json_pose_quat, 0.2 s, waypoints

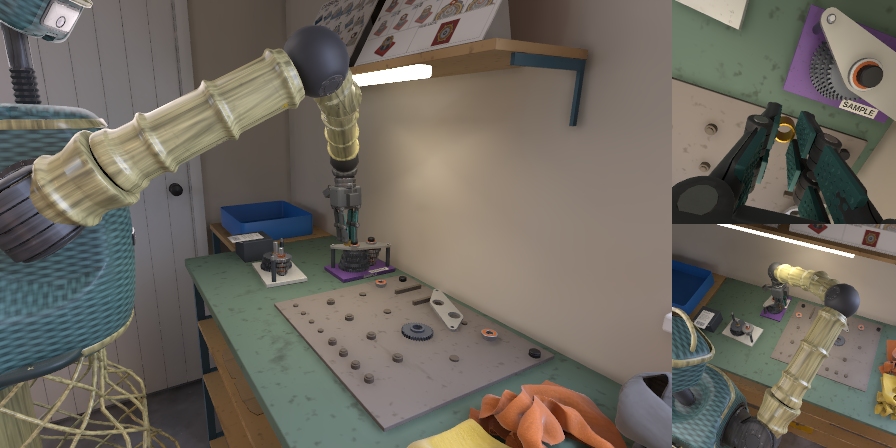R 766 38 156, 1 -7 -100, 100 9 0, 17. Base. Camera 236 -998 499, 42 87 -26, 90 -43 0
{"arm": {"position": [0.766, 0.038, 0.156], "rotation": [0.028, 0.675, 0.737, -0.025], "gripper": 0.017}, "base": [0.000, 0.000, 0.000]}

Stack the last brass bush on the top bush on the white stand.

{"arm": {"position": [0.733, 0.077, 0.157], "rotation": [0.025, 0.686, 0.727, -0.027], "gripper": 0.000}}
